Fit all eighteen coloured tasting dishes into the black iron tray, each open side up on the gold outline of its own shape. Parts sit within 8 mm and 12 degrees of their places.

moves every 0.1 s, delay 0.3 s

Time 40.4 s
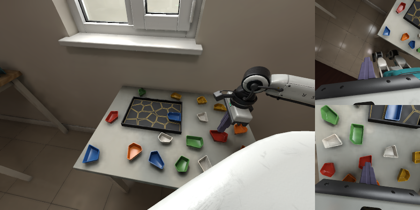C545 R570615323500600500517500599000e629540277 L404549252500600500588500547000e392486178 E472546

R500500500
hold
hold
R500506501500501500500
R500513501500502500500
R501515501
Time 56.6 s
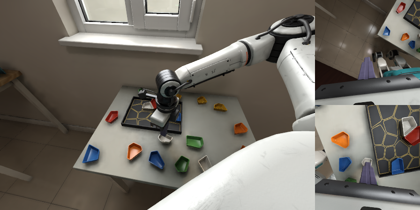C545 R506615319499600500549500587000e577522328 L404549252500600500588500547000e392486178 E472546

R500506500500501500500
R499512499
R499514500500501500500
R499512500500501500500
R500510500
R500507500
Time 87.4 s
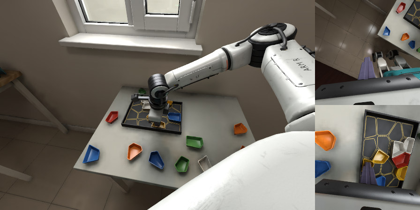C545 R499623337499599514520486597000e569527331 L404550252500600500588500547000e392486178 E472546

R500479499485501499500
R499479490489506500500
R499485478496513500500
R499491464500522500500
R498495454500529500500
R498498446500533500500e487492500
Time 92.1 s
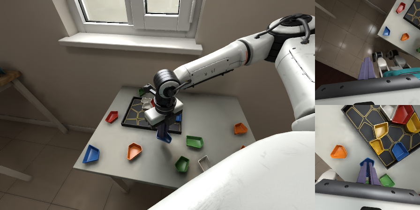C545 R506613320499600500582501557008e576522329 L404549252500600500588500547000e392486178 E472546

R521501556501490500500
R518501549501492500500
R514502539501494500500
R509502527501495499500
R505502515501497499500
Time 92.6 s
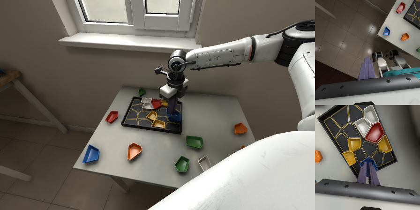C545 R518613352500600499570501571008e585524326 L404550252500600500588500547000e392486177 E472546

R502502506
hold
hold
R500499500
hold
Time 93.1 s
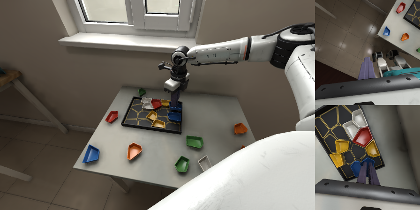C545 R521614362500600500566500575008e584526326 L404550252500600500588500547000e392486178 E472546

hold
hold
R499507500500498500500
R499514499
R499517499500498500500
R500516500
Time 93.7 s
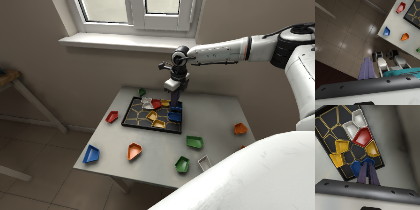C545 R521614362500600500566500575008e584526326 L404550252500600500588500547000e392486178 E472546

R500512500
R500508500
R500504500
hold
hold
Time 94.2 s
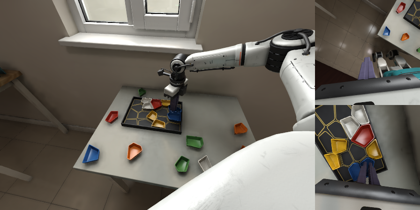C545 R521622362500600500564500577008e583529327 L404550252500600500588500547000e392486178 E472546

R500502500500500500495
hold
hold
hold
hold
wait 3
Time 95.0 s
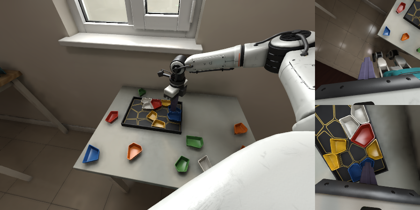C545 R521623362500600500564500577000e582529327 L404550252500600500588500547000e392486178 E472546

R500487500
R502476499500502500500e505488497
R510478496500508500500
R521487492500516500500
R535492488499528500500
R546494484499537500500
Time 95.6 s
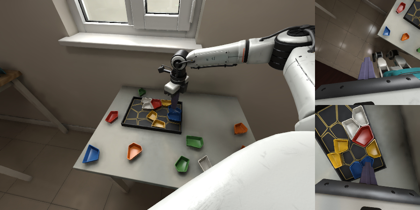C545 R522617361500600501566500575000e584527327 L404549252500600500588500547000e392486178 E472546

R553496480500542500500
R556498478500545500500
R558500478499547500500
R559501478499547499500
R559501478500547499500
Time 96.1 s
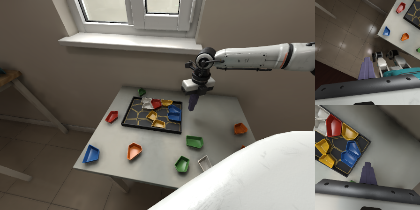C545 R545613353500600500598500521000e604528315 L404549252500600500588500547000e392486178 E472546

R558501478500547499500
R558503478499547500500e522526446
R557504479499546500500e516526447
R550504482499540499500e509519458
R541504485499532499500
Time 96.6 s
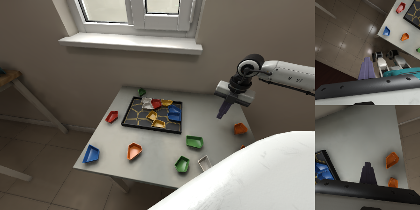C545 R578613341500600501576501436000e626538287 L404549252500600500588500547000e392486178 E472546

R526504490499521499500
R515504495500511499500
R507502499500505499500
R503501499
R501500500500501500500
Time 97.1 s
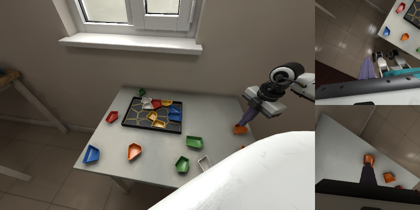C545 R599615333499600500526500403000e631548265 L404550252500600500588500547000e392486178 E472546

R500500500
hold
hold
R500507500500498500500
R499514500500497500500
R500515500500498499500
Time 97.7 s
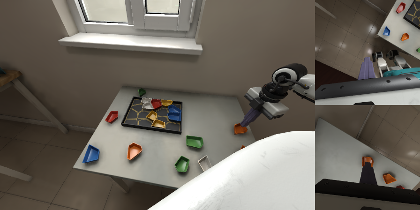C545 R601616332500600500522500403000e631548264 L404550252500600500588500547000e392486178 E472546

R500514500e499502503
R500511500500499500500
R500507500
R500504500
hold
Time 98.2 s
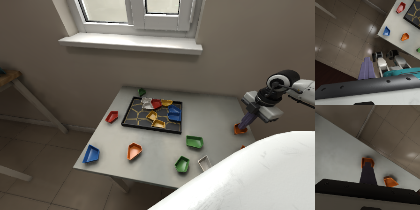C545 R600622332501600500525500403000e631548264 L404550252500600500588500547000e392486178 E472546

hold
hold
R500500500500500500516
hold
hold
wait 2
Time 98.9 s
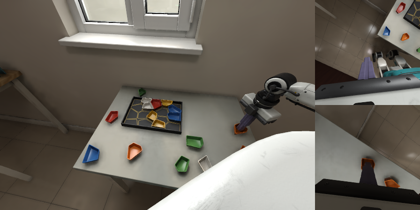C545 R600624333500600500526500403000e631548264 L404549252500600500588500547000e392486178 E472546

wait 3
R500486500
R498474500500499500500
R490479503500493500500
R480489507500486500500e498497516
R466494512500477500500e496493528
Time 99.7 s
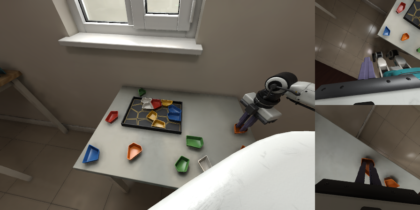C545 R600622333500600500526500403014e631548264 L404549252500600500588500547000e392486177 E472546

R454495515500469500500e493486539
R447496517500464500500e487481549
R443497517500461500500
R441498516500460501500
R441497516500460501500
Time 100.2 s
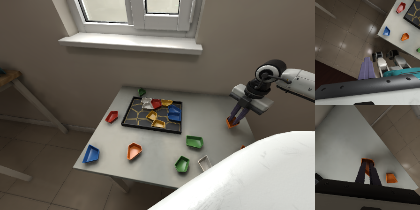C545 R586615337500600500557500418014e629544276 L404549252500600500588500547000e392486178 E472546

R441498515500460501500
R440498514500460501500e460477545
R440499512500460501500
R440499512500460501500
R440500510500460501500
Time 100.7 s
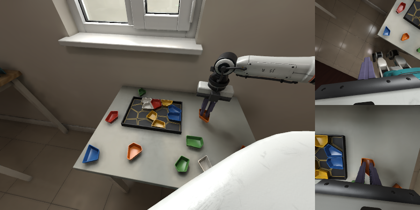C545 R553613346501600500598499481014e614531305 L404549252500600500588500547000e392486178 E472546

R439500509501460501500
R439500508501460501500
R440500507500460501500e445497518
R440501506500460501500
R441501505501461501500
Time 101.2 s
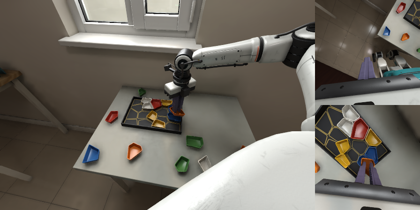C545 R520613352501600500583500556014e586524325 L404549252500600500588500547000e392486178 E472546

R448501504501466501500
R459501503501472500500
R473502501500481500500
R484501501500490501500
R493501501501496501500
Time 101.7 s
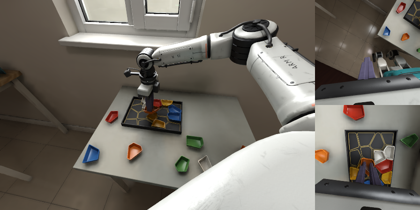C545 R487614354500600500524500597014e556526332 L404549252500600500588500547000e392486178 E472546

hold
hold
hold
hold
R501507501500498500500
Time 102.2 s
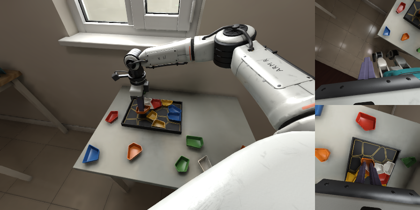C545 R479614355500600500505500600014e547527332 L404549252500600500588500547000e392486178 E472546

R502514501500496500500
R502516501500497500500
R501515501500498500500
R500512500
R500508500
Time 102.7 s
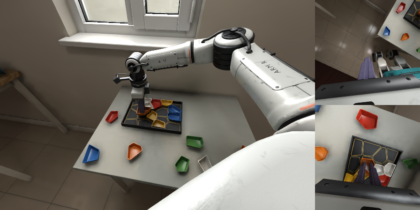C545 R479618355500600500501500600014e548529332 L404549252500600500588500547000e392486177 E472546

R501504499
hold
hold
hold
R500502500499500500493
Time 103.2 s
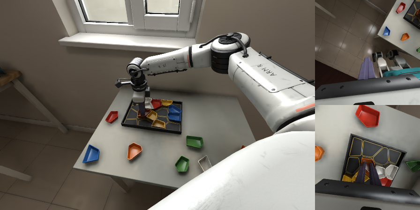C545 R480623355500600500500500600014e547532332 L404549252500600500588500547000e392486178 E472546

R500502500499500500493
R500502500500500500493
hold
hold
R500500500500501500495
hold
